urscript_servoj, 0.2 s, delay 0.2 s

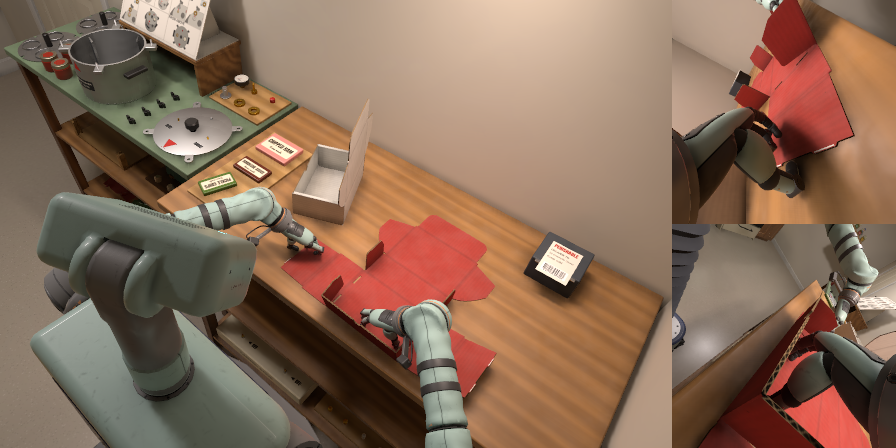R joints 36 25 -38 90 88 -81 -30, 444 -42 14, 14 2 -99, -5 100 1, 76, tips 14 -5 104, 17 83 105, 3 84 105. L joints 28 45 -28 82 95 -61 -41, 512 250 0, 20 -1 -98, -41 91 -10, 25, tips 12 -13 90, 13 -66 91, 5 -37 62. Torso joints 324. Base. Camera -64 -301 1005, 52 41 -75, 65 -76 4
servoj([0.6368, 0.4439, -0.6688, 1.5647, 1.5348, -1.4207, -0.5164]) # right
rq_move(13) # right
set_thumb([0.014, -0.005, 0.104]) # right
set_index([0.017, 0.083, 0.105]) # right
set_middle([0.003, 0.084, 0.105]) # right
servoj([0.4893, 0.7853, -0.4953, 1.4342, 1.6607, -1.0593, -0.7117]) # left
rq_move(176) # left
set_thumb([0.012, -0.013, 0.090]) # left
set_index([0.013, -0.066, 0.091]) # left
set_middle([0.005, -0.037, 0.062]) # left
set_torso([0.324])
set_base([0.000, 0.000, 0.0000])

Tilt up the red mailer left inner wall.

servoj([0.6346, 0.4360, -0.6750, 1.5455, 1.5204, -1.4159, -0.5270]) # right
rq_move(14) # right
set_thumb([0.013, -0.005, 0.105]) # right
set_index([0.018, 0.084, 0.105]) # right
servoj([0.4443, 0.7592, -0.4320, 1.4263, 1.7613, -1.0164, -0.8338]) # left
rq_move(173) # left
set_thumb([0.014, -0.013, 0.090]) # left
set_index([0.014, -0.066, 0.092]) # left
set_middle([0.005, -0.037, 0.063]) # left
set_base([0.000, 0.000, -0.0002])
